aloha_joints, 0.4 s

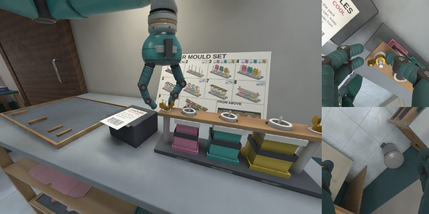R joints 98 99 -54 118 119 -107 -16, 331 -335 317, 0 0 -100, 42 91 0, 126, tips 0 -75 146, 12 74 147, -12 74 147. L joints 81 75 -61 123 -85 90 34, 385 229 133, 0 0 -100, 84 -54 0, 33, tips 0 24 145, 12 -26 146, -12 -26 146. Torso joints 473. Base. Head 40 22. Camera 179 60 222, 71 60 -37, 64 -76 0
[1.413, 1.309, -1.072, 2.147, -1.487, 1.569, 0.585, 0.26, 0.000, 0.024, 0.145, 0.012, -0.026, 0.146, -0.012, -0.026, 0.146, 1.702, 1.727, -0.939, 2.061, 2.085, -1.866, -0.283, 1.00, 0.000, -0.075, 0.146, 0.012, 0.074, 0.147, -0.012, 0.074, 0.147, 0.473, 0.000, 0.000, 0.000, 0.700, 0.382]

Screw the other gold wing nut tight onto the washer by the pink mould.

[1.429, 1.267, -1.074, 2.179, -1.484, 1.575, 0.808, 0.30, 0.000, 0.030, 0.145, 0.012, -0.026, 0.146, -0.012, -0.026, 0.146, 1.702, 1.726, -0.939, 2.061, 2.085, -1.866, -0.283, 1.00, 0.000, -0.075, 0.146, 0.012, 0.074, 0.147, -0.012, 0.074, 0.147, 0.473, 0.000, 0.000, 0.000, 0.699, 0.382]
